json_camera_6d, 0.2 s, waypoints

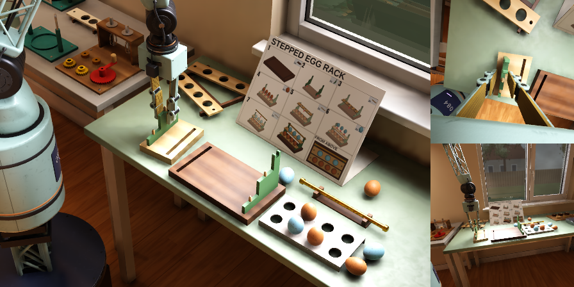R -153 -93 2112, -2 75 66, 84 37 -41, 34. Base. Camera 1390, 1 -76 -65
{"arm": {"position": [-0.153, -0.093, 2.112], "rotation": [0.549, -0.541, 0.636, 0.835, 0.370, -0.406], "gripper": 0.034}, "base": [0.000, 0.000, 0.000]}

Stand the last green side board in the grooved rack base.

{"arm": {"position": [-0.153, -0.093, 2.112], "rotation": [0.556, -0.537, 0.634, 0.831, 0.366, -0.419], "gripper": 0.000}, "base": [0.000, 0.000, 0.001]}
